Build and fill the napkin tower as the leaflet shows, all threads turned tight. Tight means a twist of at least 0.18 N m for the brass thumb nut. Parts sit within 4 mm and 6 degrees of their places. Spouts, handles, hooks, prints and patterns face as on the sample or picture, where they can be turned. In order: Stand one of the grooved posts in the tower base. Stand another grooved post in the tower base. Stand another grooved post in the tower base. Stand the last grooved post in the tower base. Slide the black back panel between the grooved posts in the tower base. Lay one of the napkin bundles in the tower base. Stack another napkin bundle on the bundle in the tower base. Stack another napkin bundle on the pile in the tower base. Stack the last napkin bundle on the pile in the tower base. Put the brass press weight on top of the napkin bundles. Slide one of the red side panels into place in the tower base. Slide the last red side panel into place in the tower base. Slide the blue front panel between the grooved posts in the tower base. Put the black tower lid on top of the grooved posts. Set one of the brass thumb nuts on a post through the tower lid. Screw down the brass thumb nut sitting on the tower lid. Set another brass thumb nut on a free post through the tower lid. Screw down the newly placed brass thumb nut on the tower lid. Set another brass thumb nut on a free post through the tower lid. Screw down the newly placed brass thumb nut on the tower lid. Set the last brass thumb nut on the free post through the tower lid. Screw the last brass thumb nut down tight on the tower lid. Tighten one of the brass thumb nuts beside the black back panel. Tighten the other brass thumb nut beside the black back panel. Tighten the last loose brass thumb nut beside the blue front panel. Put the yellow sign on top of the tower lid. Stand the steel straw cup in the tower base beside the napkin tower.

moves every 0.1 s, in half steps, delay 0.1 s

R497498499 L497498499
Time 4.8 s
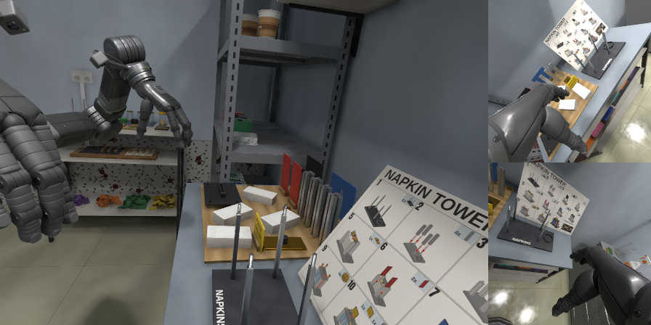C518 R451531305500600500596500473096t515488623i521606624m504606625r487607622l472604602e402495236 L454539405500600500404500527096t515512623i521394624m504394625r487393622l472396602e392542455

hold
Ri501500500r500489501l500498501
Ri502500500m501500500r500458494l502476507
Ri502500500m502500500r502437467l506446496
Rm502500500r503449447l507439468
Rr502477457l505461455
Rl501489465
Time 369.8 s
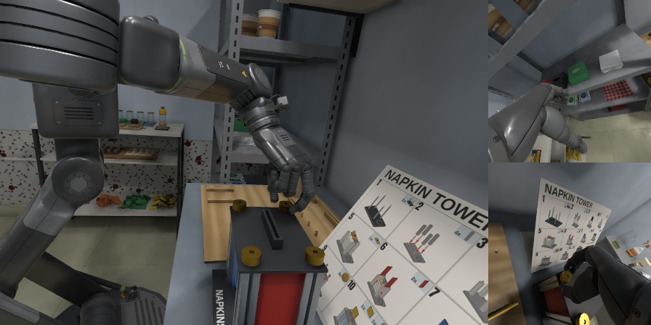C518 R526552361500600500576500435035t514519625i524569626m507570625r490541564l478539559e460494315 L420500569500600500411500454096t515512623i521394624m504394625r487393622l472396602e337499561

Rt501505500r500500502
hold
hold
R501500502500484500500t501501500
R500500500500462500500
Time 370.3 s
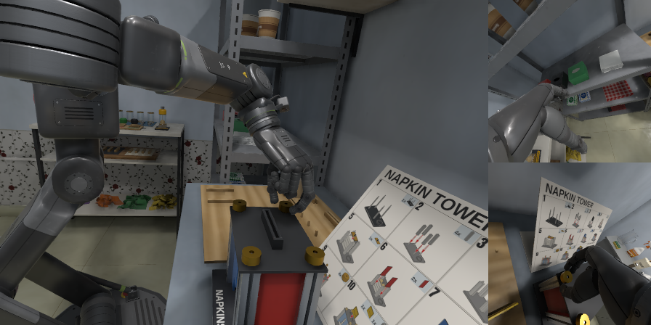C518 R527552362500600500578500438030t515524625i524569626m506570625r490541566l478539560e459493315 L420500569500600500411500453096t515512623i521394624m504394625r487393622l472396602e337499561

R500498500500438500500
R500498500500420500500
R500498500500410500500
R500500500501406502500
R502500499503416501500
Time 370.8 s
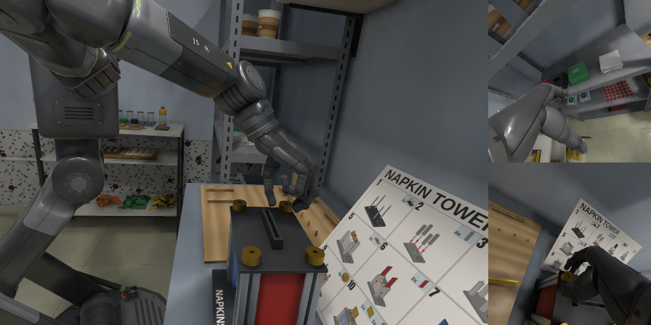C518 R526552362499600499600501503030t515524625i524569626m506570625r490541566l478539560e446477313 L420500569500600500411500453096t515512623i521394624m504394625r487393622l472396602e337499561

R504498500502430499500
R504498500502438499500
R504498498502440499500
R504498498499440498500e496552482
R503500501500436500500e500576478
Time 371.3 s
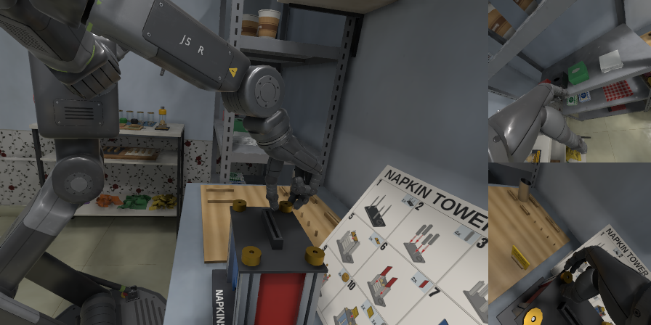C518 R527552361500600500583500556030t515524625i524569626m506570625r490541566l478539560e443478312 L420500570500600500411500454096t515512623i521394624m504394625r487393622l472396602e337499561

R502500504500434500500t500506500i500493500m500495500
R503500501500438500500
R502498504500452500500t500506500i500493500m500495500
R502498504500476500500t500505500i499498499m500495500
Rt500500499m500495500
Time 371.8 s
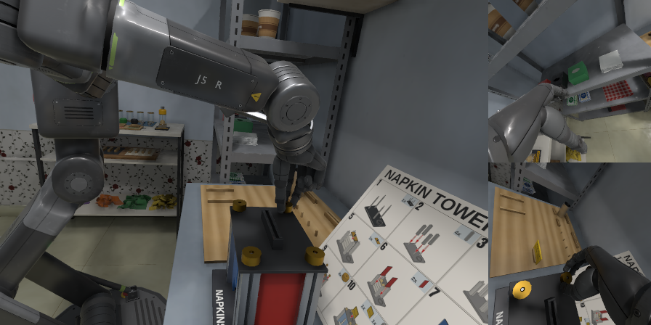C518 R527552361500600500551500586020t515528625i524563626m506564626r490541566l478539560e447489311 L420500569500600500411500453096t515512623i521394624m504394625r487393622l472396602e337499561

R500500500t501511497i499493498m500496498r500500499l501500499
R500500500500516500500t502521493i499488497m499492496r500500497l501500497
R500500500500542500500t502522493m499491496
R500500500498560501500i498489497r500500497l501500497
R503500501498564501500t504521493i497489496m500490496r500500497l501500497
